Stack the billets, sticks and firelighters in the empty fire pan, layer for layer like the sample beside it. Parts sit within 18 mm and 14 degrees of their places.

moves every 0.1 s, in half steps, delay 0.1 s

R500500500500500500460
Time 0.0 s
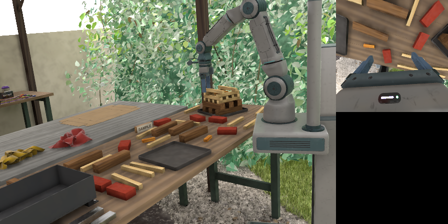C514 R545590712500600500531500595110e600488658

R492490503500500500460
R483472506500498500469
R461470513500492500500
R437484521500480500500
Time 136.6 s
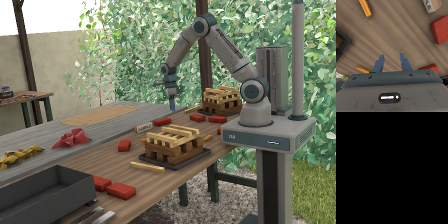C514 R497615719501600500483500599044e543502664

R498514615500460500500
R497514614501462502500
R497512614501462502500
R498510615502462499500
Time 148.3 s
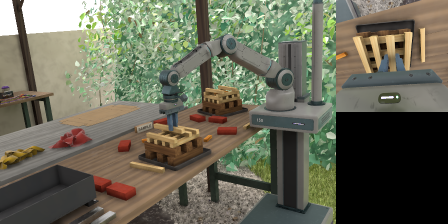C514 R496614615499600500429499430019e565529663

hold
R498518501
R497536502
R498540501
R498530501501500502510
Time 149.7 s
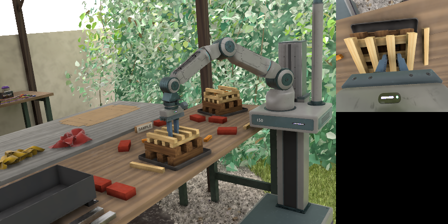C514 R495621616499600500429500430029e564531662

R501424509500506500500
R500412519500514500500
R500416531500524500500
R504430540500534500500
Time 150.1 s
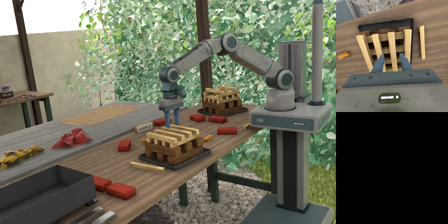C514 R495608617499600500426499433044e567526664

R507446548500538500500
R509456551500538500500
R513466558500538500500
R517472560499540498500
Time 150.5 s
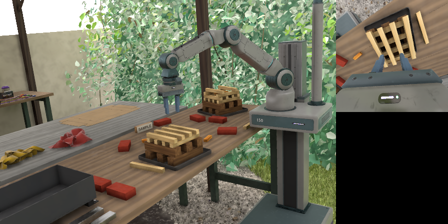C514 R496595627499600500411499454044e572517669

R518478562499540498500
R519484564502538499500
R524488563502538499500
R526492564500538500500
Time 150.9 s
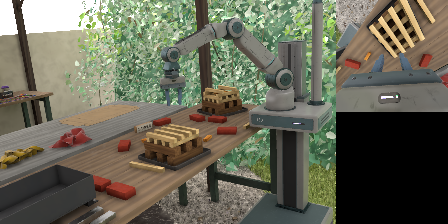C514 R500591640499600501402500482044e578509675

R526494564500538500500
R528498563500540500500
R530500562500540500500
R531502563500538500500
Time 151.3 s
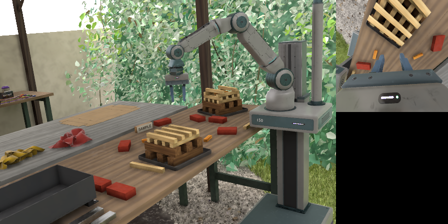C514 R506589653500600501401499510044e585502680

R531502561500538500500
R531504561502538499500
R533506559502538499500
R533508559499538498500
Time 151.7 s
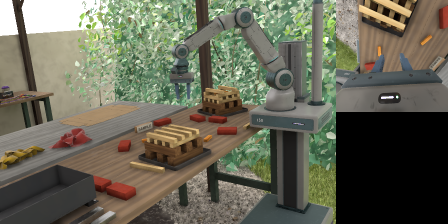C514 R512590666500600501407499538044e592497684

R536508560500540500500
R536508560500538500500
R537508557500538500500
R535510556500538500500
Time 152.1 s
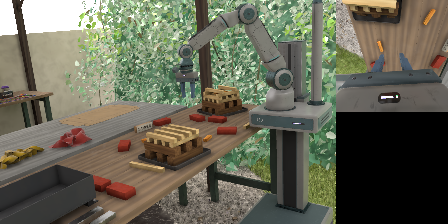C514 R520592679500600501422499562044e598493687

R538512556500538500500
R540510555500540500500
R540510555500540500500
R540512555501538497500
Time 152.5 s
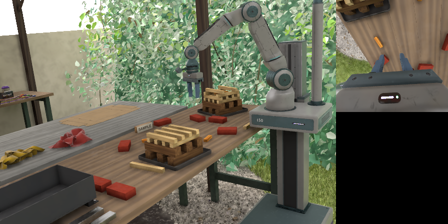C514 R527594691500600501443499582044e604491690

R540514555501538497500
R542514554500538500500
R543512553500538500500
R542512551500538500500
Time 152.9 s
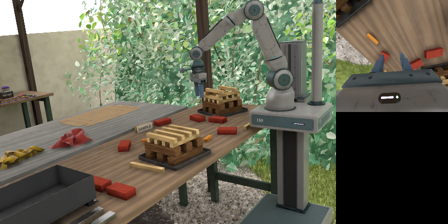C514 R536597703501600500468500595044e608489693

R542514551500538500500
R543514553500540500500
R545514552500540500500
R544514550500538500500
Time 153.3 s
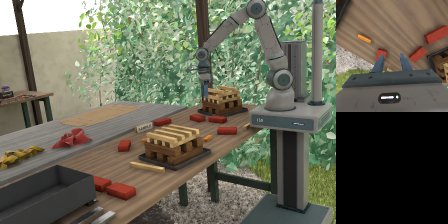C514 R545599714501600500496500600044e613487695

R544514550502538499500
R546514549502538499500
R546514549500538500500
R547514548500538500500
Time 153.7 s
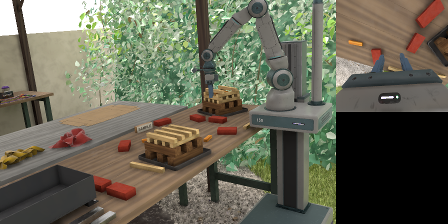C514 R554602724501600500524500597044e616487697

R547516548500540500500
R546516546500540500500
R548514545500538500500
R549514547500538500500
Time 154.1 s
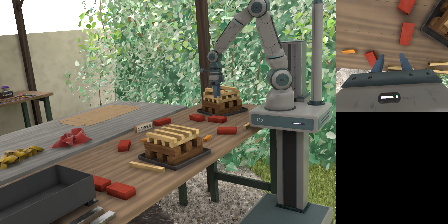C514 R564606734500600500551500586044e618486699

R551514546500538500500
R550516544499538498500
R551516543501538497500
R552514545502538499500
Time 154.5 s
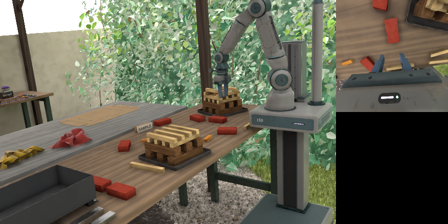C514 R575609744500600499573500568044e618486702

R551514543500540500500
R553516542500540500500
R553516542500538500500
R554514539500538500500
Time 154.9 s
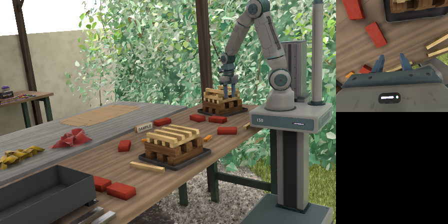C514 R586612753501600499589500545044e617487705

R555514538500538500500
R555514538502538499500
R555514538502538499500
R556514536500538500500
